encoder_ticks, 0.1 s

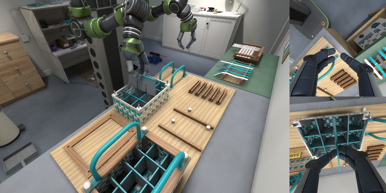R joints -5 -11 124 -36 -101 -91, 423 -243 974, 22 10 -97, 0 99 10, 0, tips 0 -8 144, 12 7 146, -12 7 146. L joints -15 -15 124 -32 -85 -128, 403 196 960, 0 0 -100, 75 66 0, 12, tips 0 15 145, 12 -14 147, -12 -14 146. Torso joints 736. Base. Camera 758 -616 1273, -50 59 -64, 77 63 -3
1990,1919,3456,1638,893,1014,0,0,-8,144,12,7,146,-12,7,146,1880,1883,3457,1681,1079,587,12,0,15,145,12,-14,147,-12,-14,146,736,0,0,2048

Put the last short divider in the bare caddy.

1990,1921,3428,1641,906,1024,0,0,5,138,12,-4,141,-12,-4,141,1880,1882,3458,1680,1079,588,12,0,15,145,12,-14,147,-12,-14,147,736,0,0,2048
